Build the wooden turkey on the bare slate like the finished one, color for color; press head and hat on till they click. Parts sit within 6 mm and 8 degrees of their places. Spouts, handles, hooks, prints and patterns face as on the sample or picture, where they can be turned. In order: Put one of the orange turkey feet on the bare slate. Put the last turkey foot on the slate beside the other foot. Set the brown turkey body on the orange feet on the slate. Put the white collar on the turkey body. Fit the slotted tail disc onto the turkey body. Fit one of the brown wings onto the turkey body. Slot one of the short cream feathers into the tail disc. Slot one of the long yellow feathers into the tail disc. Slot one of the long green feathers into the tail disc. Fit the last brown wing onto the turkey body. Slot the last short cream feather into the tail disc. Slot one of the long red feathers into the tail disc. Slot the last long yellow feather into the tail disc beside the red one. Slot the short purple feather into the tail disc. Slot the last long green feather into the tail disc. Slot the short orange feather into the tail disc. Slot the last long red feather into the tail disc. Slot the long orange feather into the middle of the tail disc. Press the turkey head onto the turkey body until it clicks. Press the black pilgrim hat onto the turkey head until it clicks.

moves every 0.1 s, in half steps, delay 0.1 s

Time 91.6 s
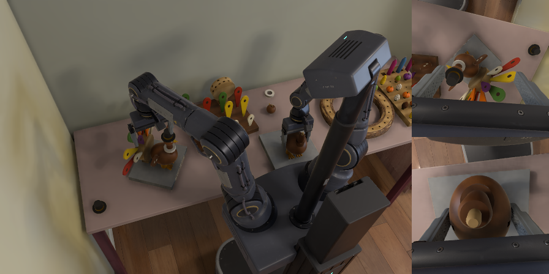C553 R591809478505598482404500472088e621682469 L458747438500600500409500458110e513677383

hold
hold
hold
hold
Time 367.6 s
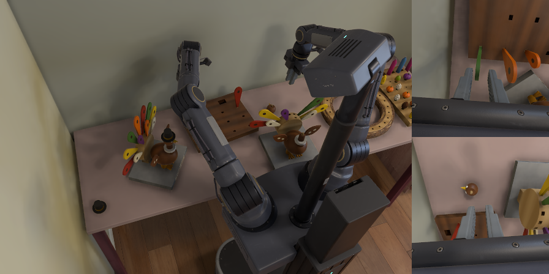C553 R588779536487599495541500409015e629687476 L479795531487599494541500409023e487724456

L498530495
L497518497
L499508497
hold
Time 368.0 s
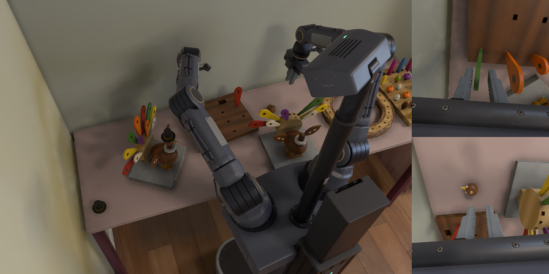C553 R588779536487599495541500409015e629687476 L479800530487599495541500409023e486725457

hold
L501498498500500500476
hold
hold
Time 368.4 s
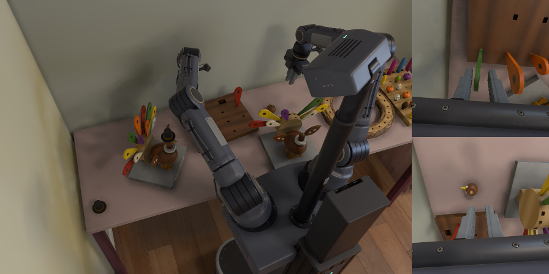C553 R588779536487599495541500409015e629687476 L479800530487599494541500409023e486725457

hold
hold
hold
L501496496
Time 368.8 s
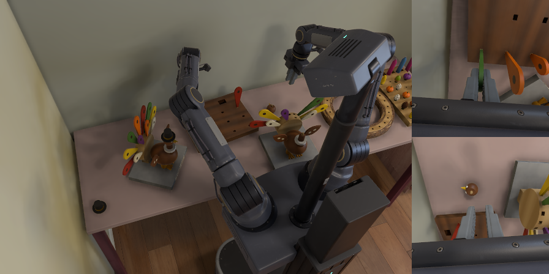C553 R588779536487599495541500409015e629687476 L479800530487599494541500409005e486725457

L499488496
L499476497
L503454499
L508434496
